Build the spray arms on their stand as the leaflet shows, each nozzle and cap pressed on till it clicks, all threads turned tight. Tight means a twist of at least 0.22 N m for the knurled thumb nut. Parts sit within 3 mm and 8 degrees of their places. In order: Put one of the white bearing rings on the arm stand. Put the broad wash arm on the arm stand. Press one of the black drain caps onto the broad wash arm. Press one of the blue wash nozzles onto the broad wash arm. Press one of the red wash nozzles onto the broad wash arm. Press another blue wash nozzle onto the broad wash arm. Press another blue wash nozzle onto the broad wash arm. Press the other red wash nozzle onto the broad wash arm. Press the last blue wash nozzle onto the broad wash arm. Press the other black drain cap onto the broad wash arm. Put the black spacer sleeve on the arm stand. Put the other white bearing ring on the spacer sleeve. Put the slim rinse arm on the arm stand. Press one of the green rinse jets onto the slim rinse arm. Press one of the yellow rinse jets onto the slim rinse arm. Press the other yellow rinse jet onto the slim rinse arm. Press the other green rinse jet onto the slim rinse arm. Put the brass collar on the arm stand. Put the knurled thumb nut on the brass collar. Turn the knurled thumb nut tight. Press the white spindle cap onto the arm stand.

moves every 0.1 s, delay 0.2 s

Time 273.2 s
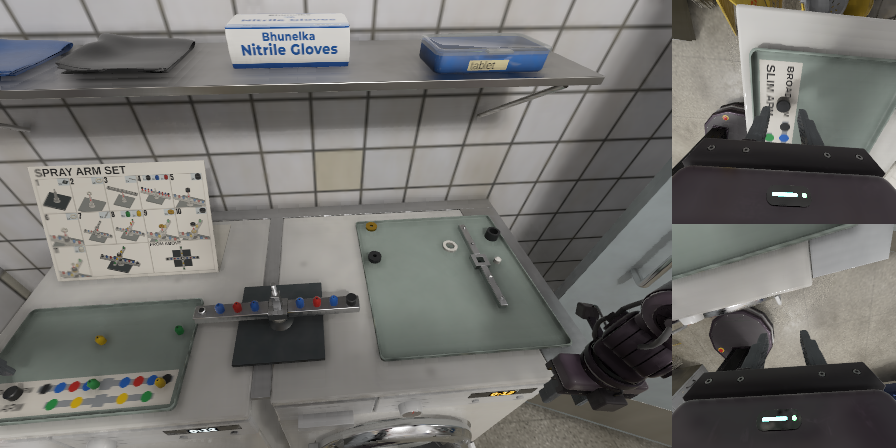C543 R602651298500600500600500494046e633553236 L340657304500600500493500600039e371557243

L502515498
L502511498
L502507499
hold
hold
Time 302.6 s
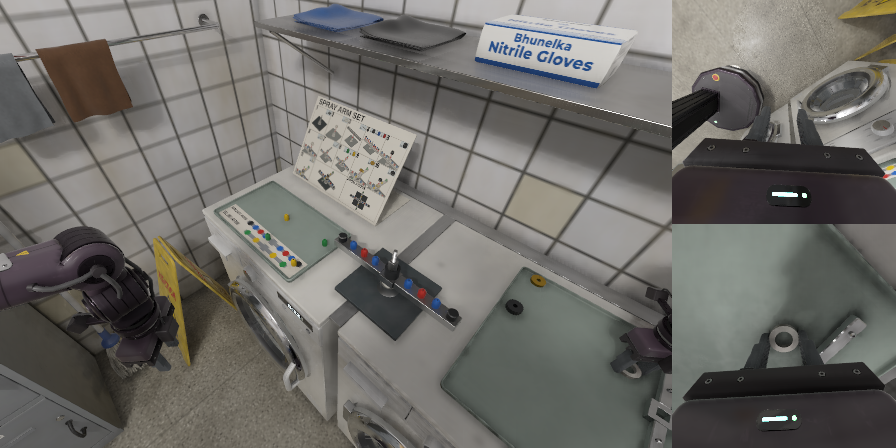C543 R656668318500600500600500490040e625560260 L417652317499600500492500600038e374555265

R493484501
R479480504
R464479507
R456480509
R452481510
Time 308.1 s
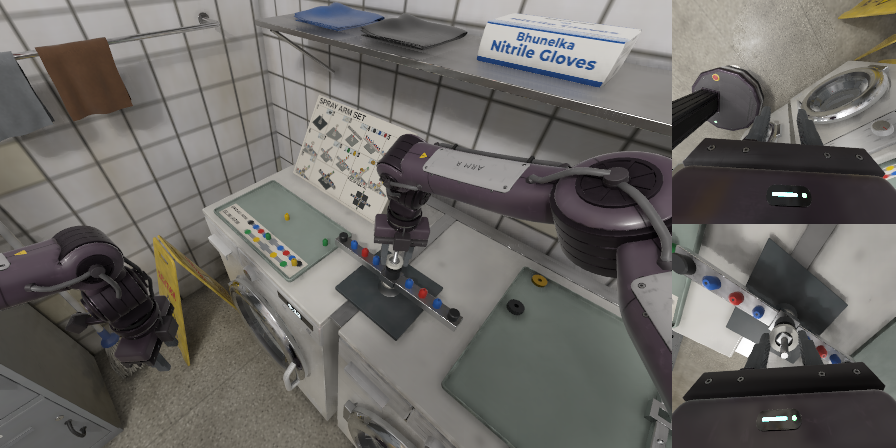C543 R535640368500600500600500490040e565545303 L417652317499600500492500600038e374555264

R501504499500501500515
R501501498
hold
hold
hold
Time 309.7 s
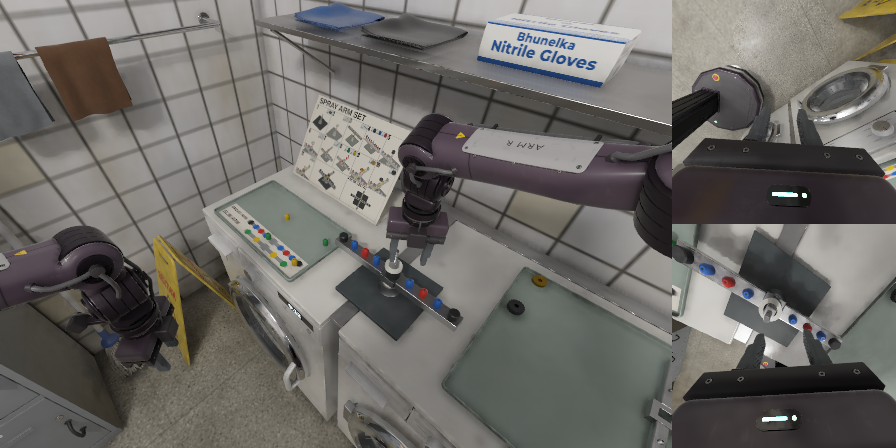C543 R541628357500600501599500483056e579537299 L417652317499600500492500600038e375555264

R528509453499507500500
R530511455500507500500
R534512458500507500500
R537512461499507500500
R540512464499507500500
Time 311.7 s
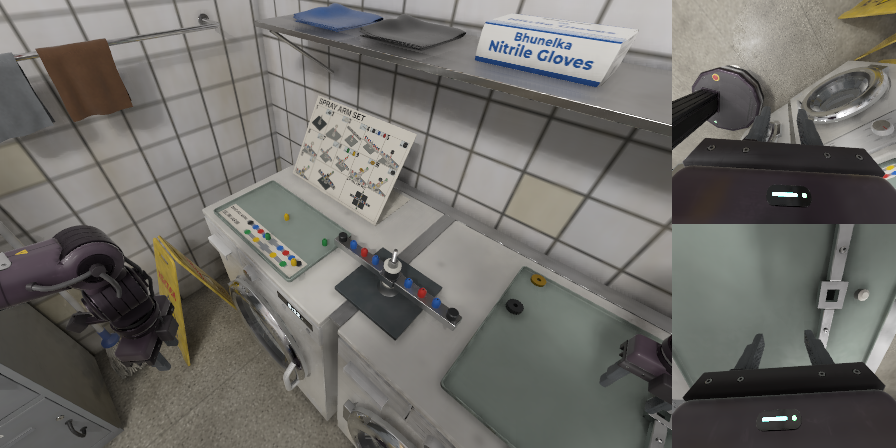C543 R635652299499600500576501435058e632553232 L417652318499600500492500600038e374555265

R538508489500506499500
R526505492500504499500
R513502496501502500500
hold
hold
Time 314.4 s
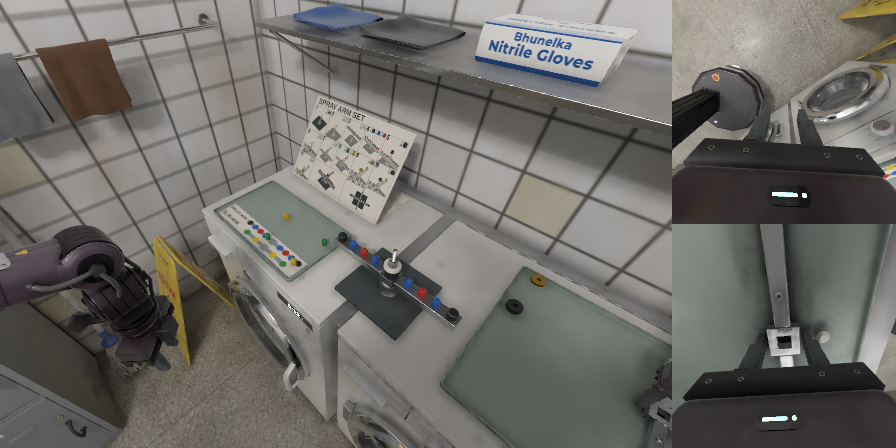C543 R655667295500600500569500428044e631555238 L417652318499600500492500600038e374555265

R499497500500500500490
R497490501500500500490
R493483503
R480479511
R466478519
R458480524
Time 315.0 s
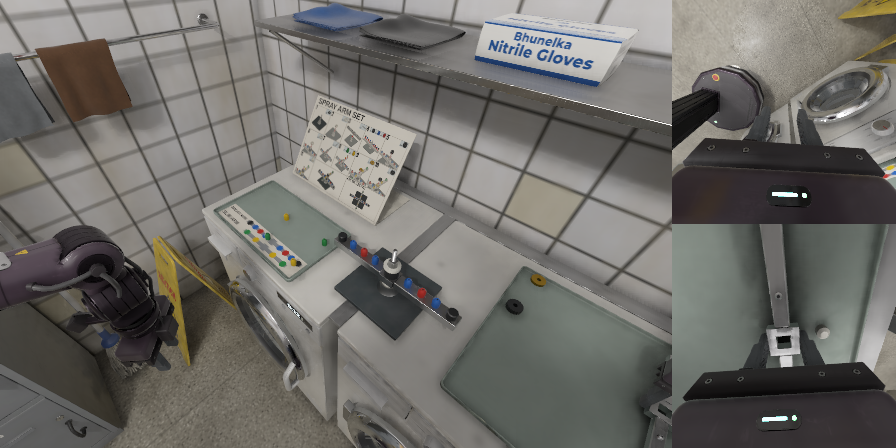C543 R653663296500600500569500428042e631555236 L417652317499600500492500600038e374555265

R455482526
R454483527
R454484527500499500500
R455484526
R455485525
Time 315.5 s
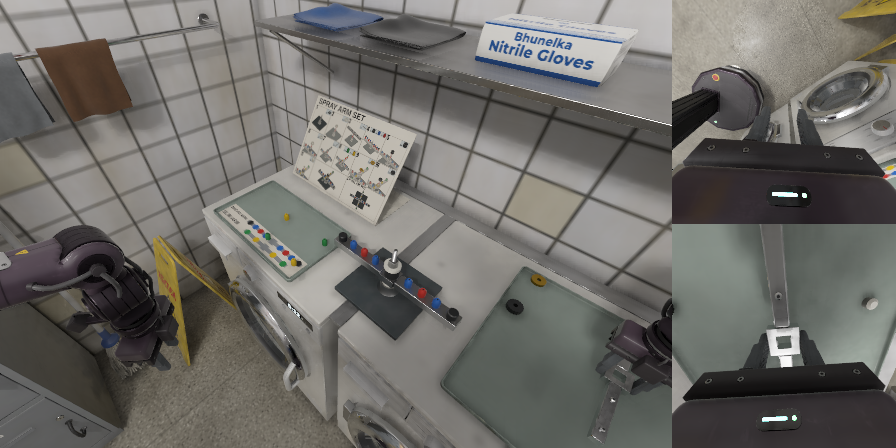C543 R632653309500600500569500428042e631553242 L417652318499600500492500600038e374555265

R454485526
R454485526
R454484526
R455484526
R455485527e478487537
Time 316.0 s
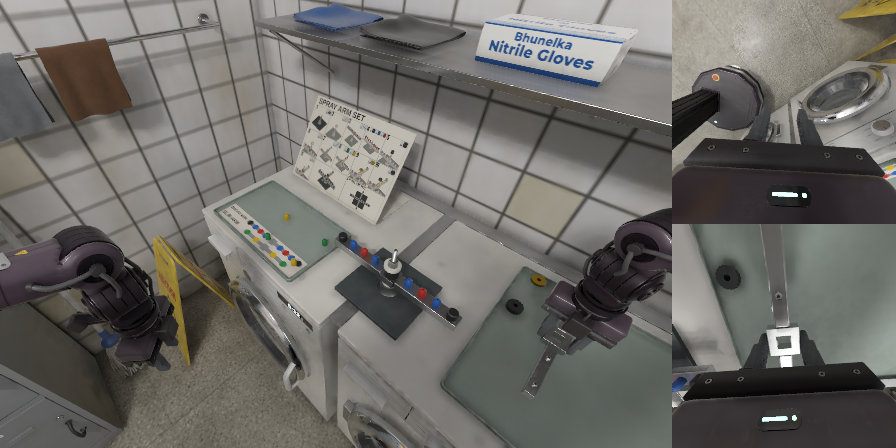C543 R607646324500600500570500428042e626551258 L417652317499600500492500600038e374555265

R455485526e474484538 Le500498503
R455484526e470483537
R455485526e467484535
R455484526e465489533
R455484526e463494531
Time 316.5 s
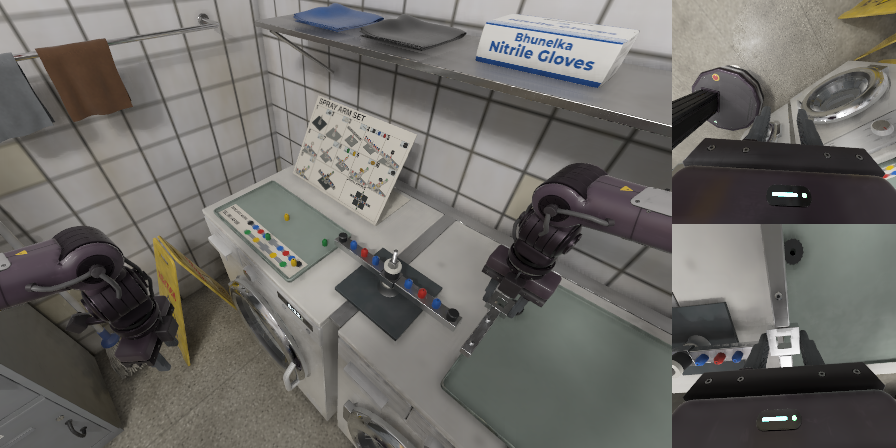C543 R582638339500600500570500428042e614544277 L417652317499600500492500600038e374555265

R455485526501499501500e458488529
R456486526e455490527
R456484526e452494525
R456486525500500500500e448496522
R458487525e445496518
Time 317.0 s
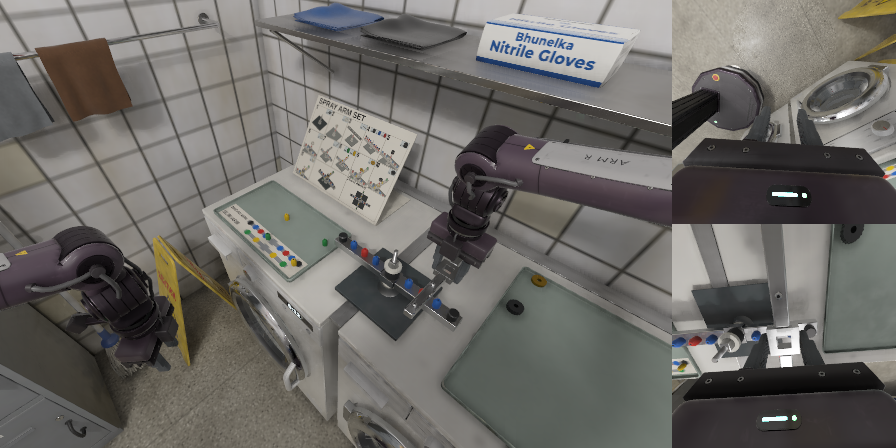C543 R557630354500600500570500429042e593538292 L417652317499600500492500600038e374555264

R461490522e446500514
R474497515
R487504507
R497504501
hold
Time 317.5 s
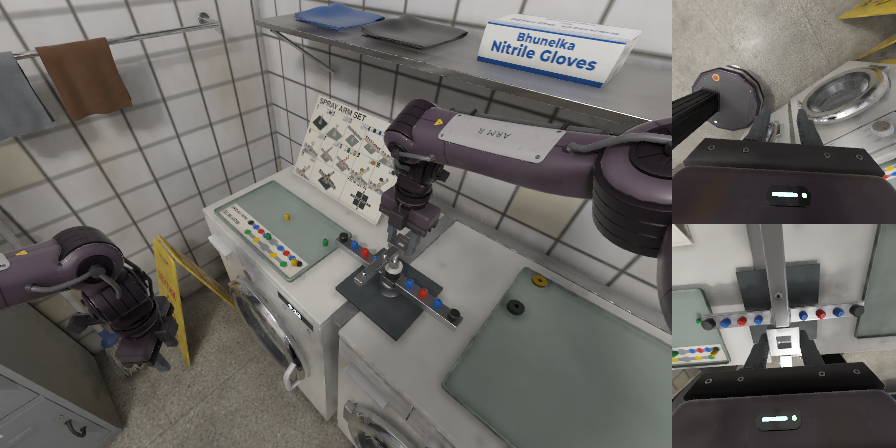C543 R536625367500600500570500429042e568537301 L417652317499600500492500600038e375555264

hold
hold
hold
hold
R502499497
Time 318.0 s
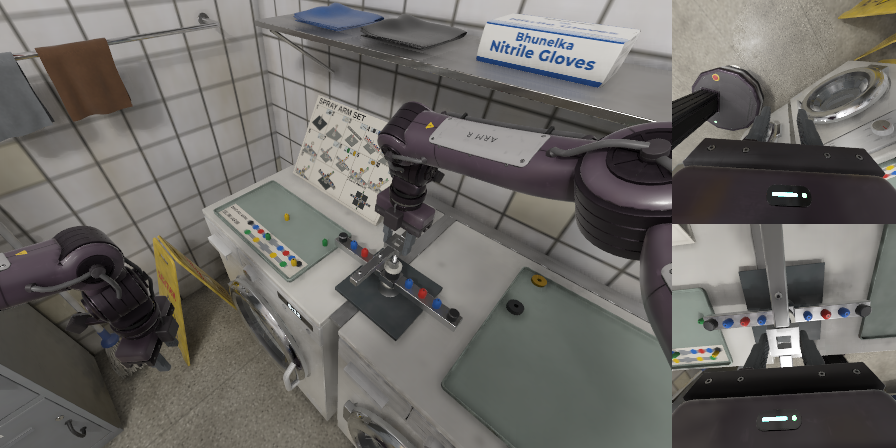C543 R534626368500600500570500429042e566538301 L417652317499600500493500600038e374555264

R504500497
hold
hold
hold
R501506497
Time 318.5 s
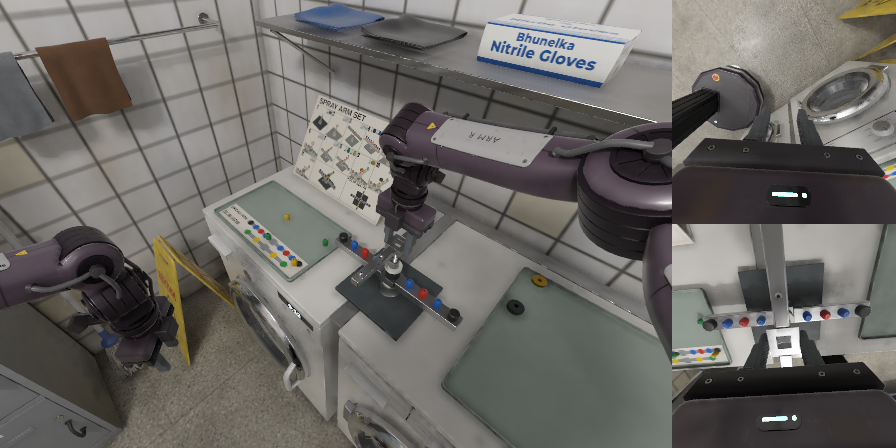C543 R535627368500600500570500429042e567538301 L417652317499600500492500600038e374555264

R501513497
R502514498
R502512498
R501511498
R501512498
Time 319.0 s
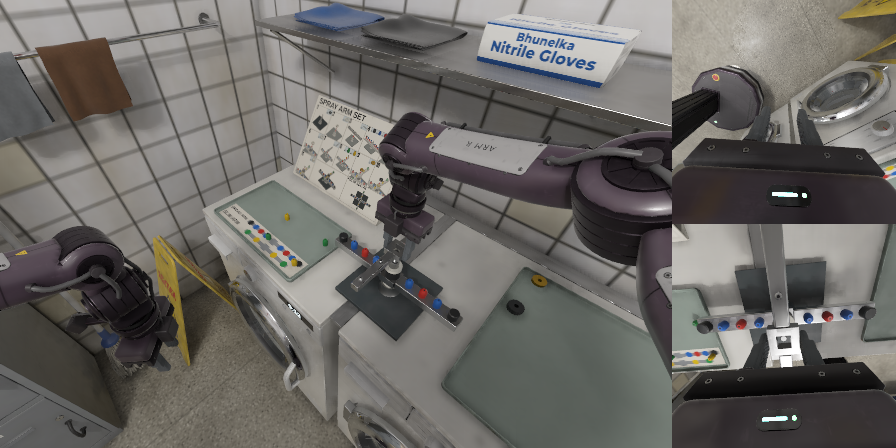C543 R535631367500600500570500429042e567541302 L417652317499600500492500600038e375555264

R501510498
R501508498
R501507498
R501505498
R501502498
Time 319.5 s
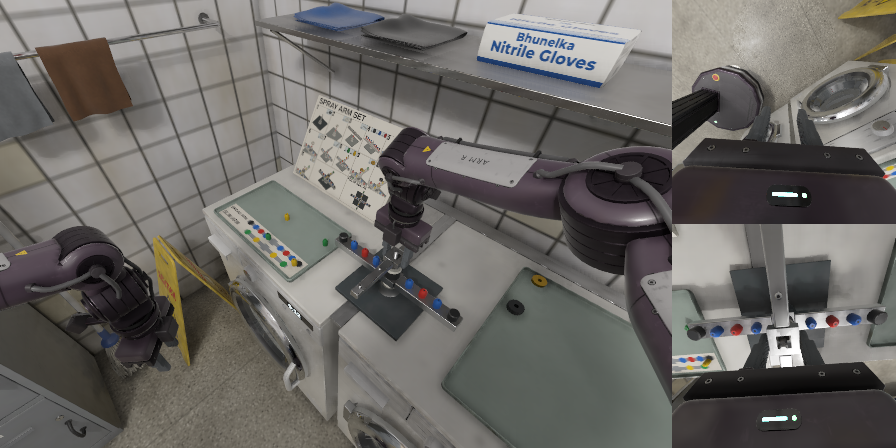C543 R535638367500600500570500429042e566544302 L417652317499600500492500600038e374555264

hold
hold
hold
R501502498
R501505498
R501505498
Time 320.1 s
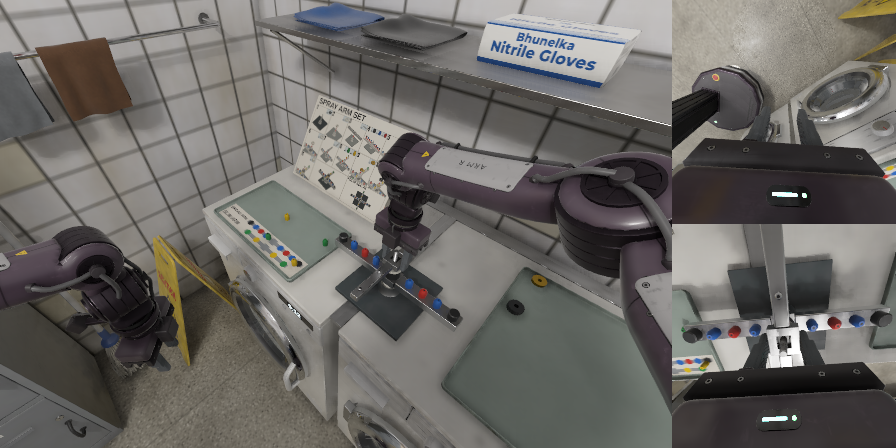C543 R535639367500600500570500429042e566545302 L417652317499600500492500600038e374555264

R501503498500500500513
R501501498
R501500498
hold
hold
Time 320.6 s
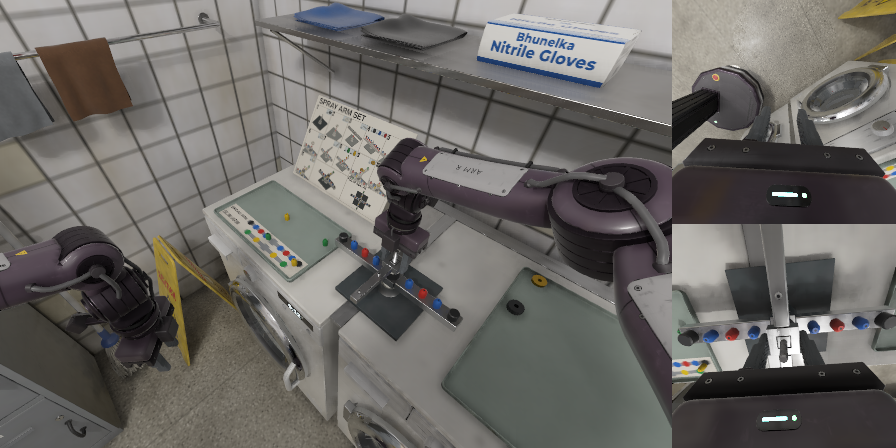C543 R535642367500600500570500429049e565547303 L417652317499600500492500600038e374555264

hold
R502489498 L500499501500501501493
R502476497 L499499503500503501500
R505463494 L498499504501504502500
R509456488 L496500506501505502500
R518459481 L495500508500505502500
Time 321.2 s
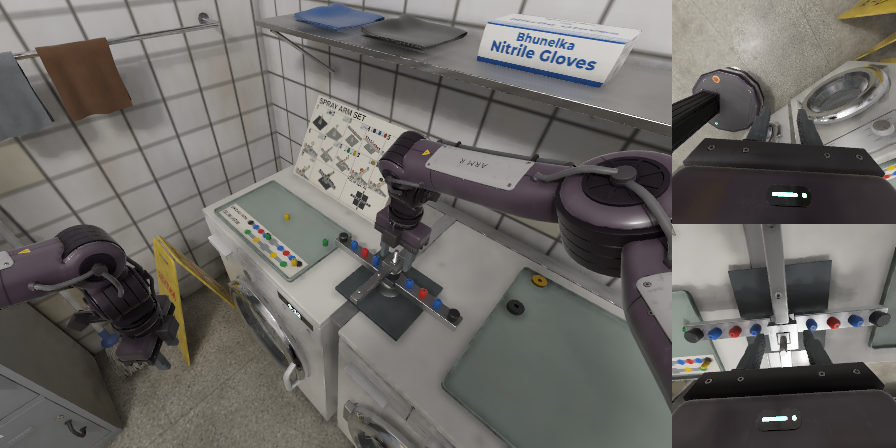C543 R535637367500600500570500429055e567544302 L417652318498600500495500600038e375555265

R525467473e532471484 L495500510500505503500
R532479467e537473480 L495500513500505503500
R535490463 L494500515500505503500
R536500461 L493501515500505502500
R536505461 L493501515501505502500
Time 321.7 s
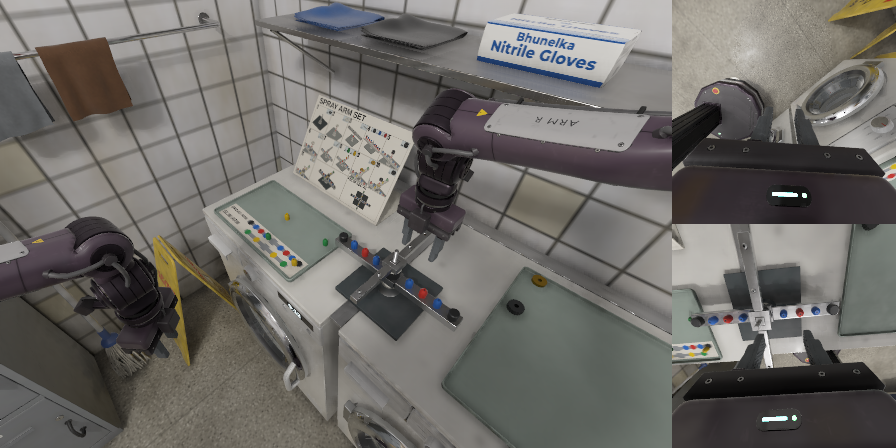C543 R546618356500600500570500429055e584528294 L414653324494600500504500600031e377555270

R535510462 L492501515501505503500
R535513463 L492501515501505503500
R535516463e530506473 L492501515501505502500
R534517464e530512471 L493501516501505502500
R533518464 L493501516500505503500e508496516
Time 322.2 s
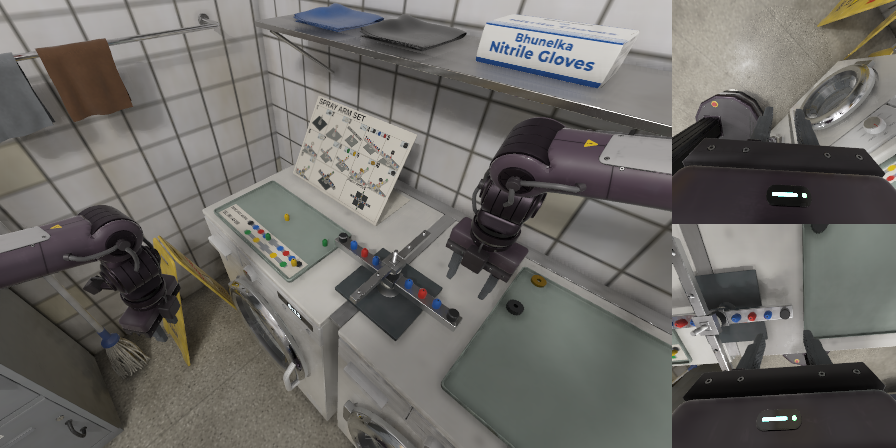C543 R565622336500600500570500429055e607529279 L409654333489599501514500599031e379555276

R534521464 L493500515500505503500
R534521466 L493499516501505502500
R533522465 L493501515501505502500
R531523465 L493501513501505503500
R530524466e516524463 L493500511501505503500
